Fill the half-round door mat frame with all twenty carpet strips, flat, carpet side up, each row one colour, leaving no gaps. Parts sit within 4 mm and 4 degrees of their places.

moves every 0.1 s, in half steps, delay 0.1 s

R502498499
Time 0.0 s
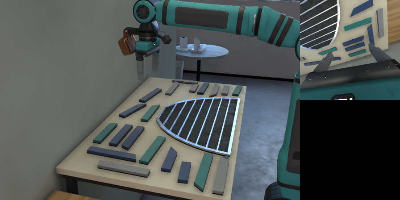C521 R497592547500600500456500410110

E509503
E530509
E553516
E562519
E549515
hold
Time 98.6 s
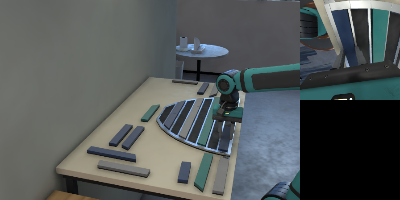C521 R574657545501600501405500531032

R500498500500500500500
hold
hold
hold
R502500499500500500514
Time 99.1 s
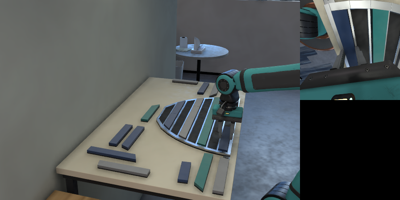C521 R574657545501600501405501531032

R502500499500500500507
hold
R500498500
R500492500
R500482500
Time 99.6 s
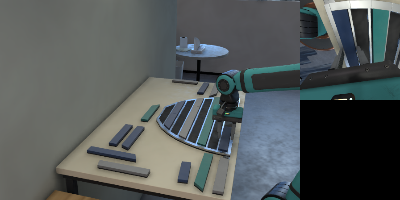C521 R574657545501600501405501531039

R494468502500500500505
R478456503
R449454506
R411460510
R379470516
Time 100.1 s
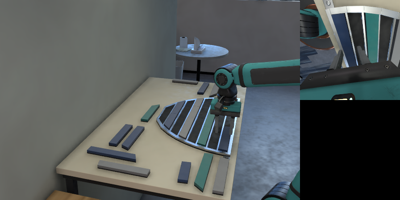C521 R568649545501600501405501531044

R359480519
R353488519
R350494517499502503500
R352498517
R351498515
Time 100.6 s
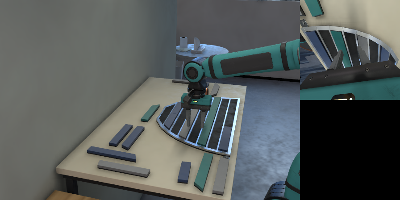C521 R537646549501600501405501531044

R351498516
R351498516
R352500518
R352502518
R352508518
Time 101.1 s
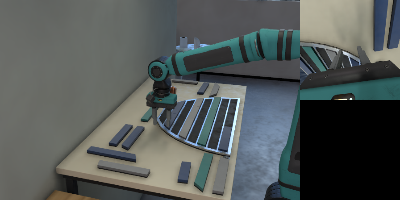C521 R504646553501600500405501532044

R356516517
R368526515
R389534514
R417534511
R448528507
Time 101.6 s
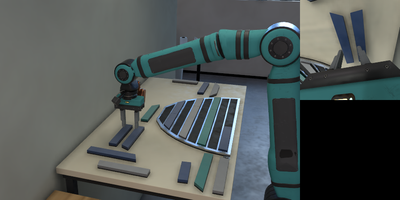C521 R474651556501600500405501532044

R472516503
hold
R498500501
hold
hold
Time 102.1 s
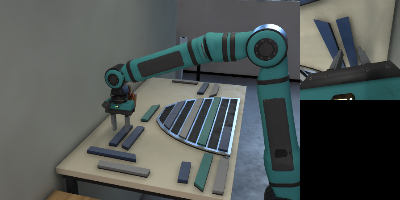C521 R469654557501600500405500532044

hold
hold
hold
hold
hold
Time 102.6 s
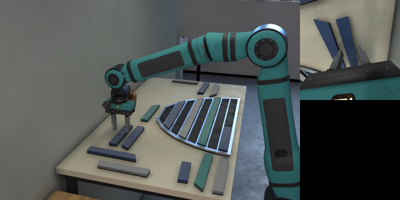C521 R469654557500600500405500532044

hold
R502496499
hold
hold
hold
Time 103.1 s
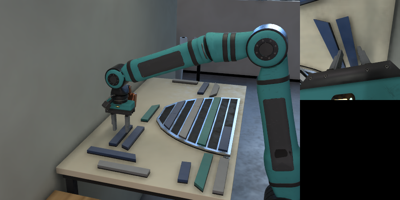C521 R469654557500600500405500532044

R502504499
R502508499
R502512499
R502512499
R502512499
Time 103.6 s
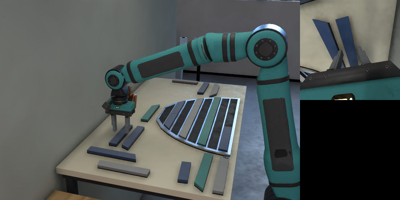C521 R469656557500600500405500532044

R502510499
R502508499
hold
hold
hold
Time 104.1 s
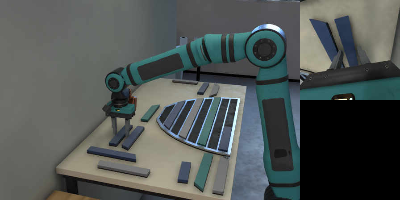C521 R469658557500600500405500532044

R502498499499502503460
R502498499499502503460
R503498501500500500464
hold
R500498500500500500500
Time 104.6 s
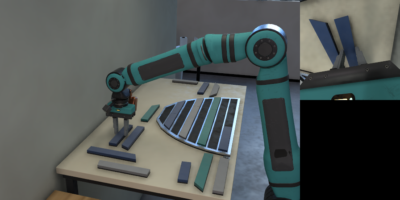C521 R469658557500600500405500532032

hold
hold
R502498499
hold
hold
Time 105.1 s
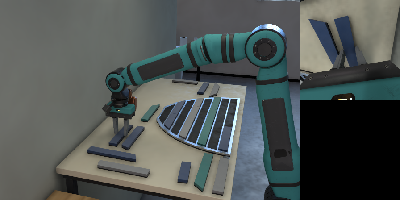C521 R469658557500600500405500532032

R502480499
R504464501
R521450506
R544452510
R581458521
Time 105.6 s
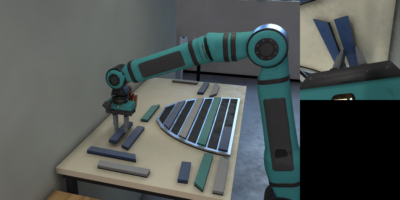C521 R470653558500600500405500532032

R616468530
R639478537
R649484540
R651492541
R653496540501498497500
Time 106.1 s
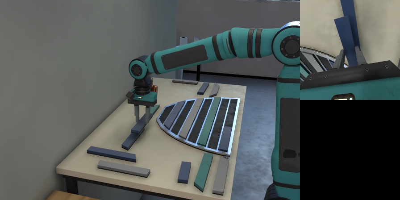C521 R497647565499600499405499532032

R653498541
R653498541
R653498542
R653498542
R652498540
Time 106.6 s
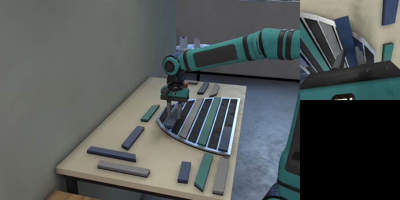C521 R531647574499600499405499532032

R652498540
R652500540
R653500542
R649504541501498497500
R644510539
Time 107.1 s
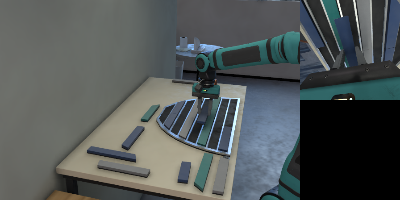C521 R564647583499600499405499532032

R623514533
R599516527
R566514516
R539508510
R518502505
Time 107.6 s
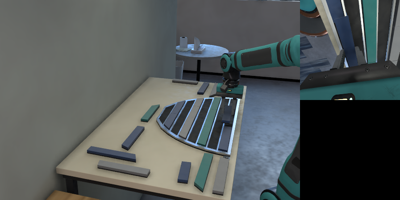C521 R587651590499600500405500531032

hold
hold
hold
hold
hold
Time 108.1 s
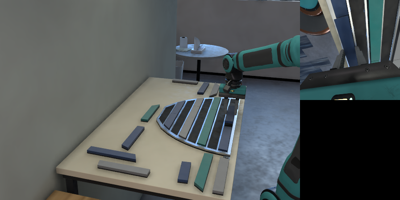C521 R589651590500600500405500531032

hold
R501508497
R501516497502500499500
R501520496
R499514496
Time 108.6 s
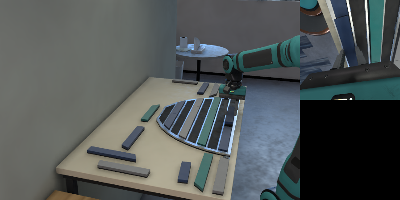C521 R588653590500600500405500531032

R499506496
R501502496
R501504496
R501506496
R501508497
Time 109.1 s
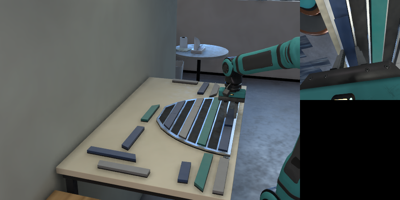C521 R588655589501600501405500531032

R502510499
R502508499
R500506500
hold
R502502499
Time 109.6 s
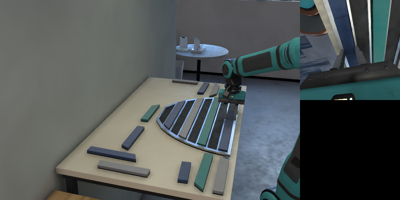C521 R588657589500600500405500531032

hold
hold
R502498499500500500500
hold
hold
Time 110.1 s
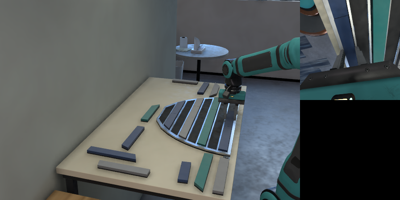C521 R588657589500600500405500531032

hold
R499498498500500500515
R499498498500500500507
hold
hold
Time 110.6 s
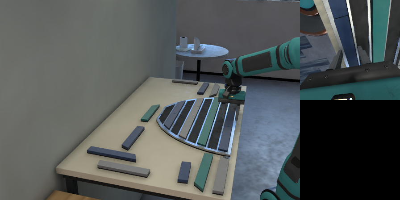C521 R588657589500600500405500531039

R502494499
R502482499
R502468506502500499507
R498454521
R495452550500502500500
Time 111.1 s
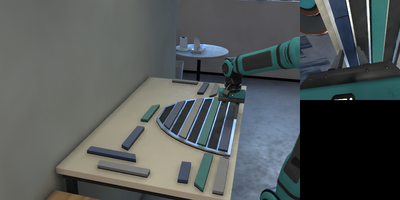C521 R588654590500600501405500531046

R489458592
R488470624
R484480644
R485488650500502500500
R484492650
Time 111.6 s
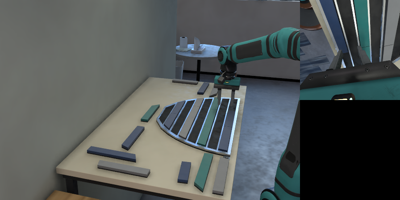C521 R585646613500600500405500531046

R483496651
R484498651503502501500
R484498651
R484498649
R482498650500502500500
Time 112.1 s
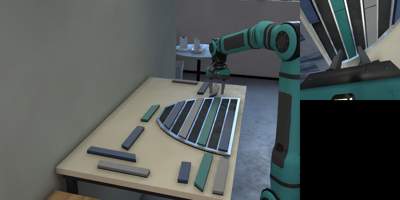C521 R581646648500600500406500533046

R482500650
R483506650
R483516644503502501500
R486524633
R487532611
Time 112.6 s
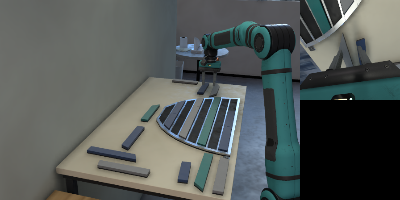C521 R578648681500600499406500534046

R490532584
R494526553
R498516529
hold
hold
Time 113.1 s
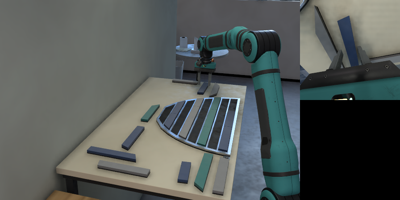C521 R576654697500600500406500534046

hold
hold
hold
hold
hold
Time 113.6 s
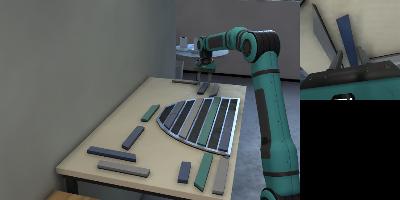C521 R576655697500600500406500534046

hold
hold
R499496496
hold
hold
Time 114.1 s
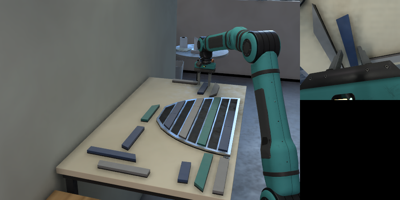C521 R576654697500600500406500534046

R501496497
hold
hold
R501500497
R501506497499502498500
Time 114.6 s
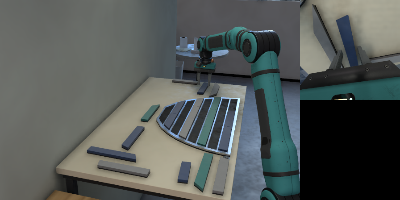C521 R576654697500600500406500534046

R501510497
R501512497
R501510497
R501510497
hold
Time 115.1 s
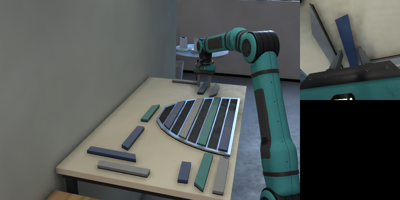C521 R576657697500600500406501535046

R499504498
hold
R501498497501500502460
R501496497501500502460
R501496497500500500460
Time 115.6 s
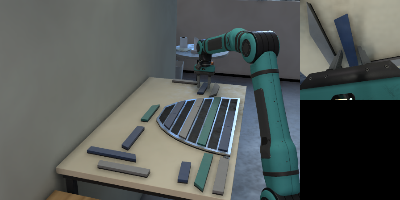C521 R576658697500600500406500535033

R501496497500500500490
R501496497500500500490
R501496497500500500490
hold
hold
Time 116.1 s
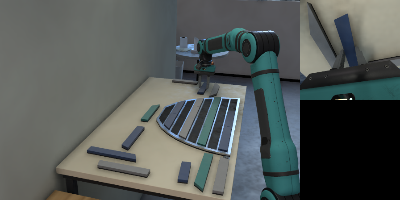C521 R576658697500600500406500535032

hold
hold
R501480497
R501462497500498500500
R504448488500486500500
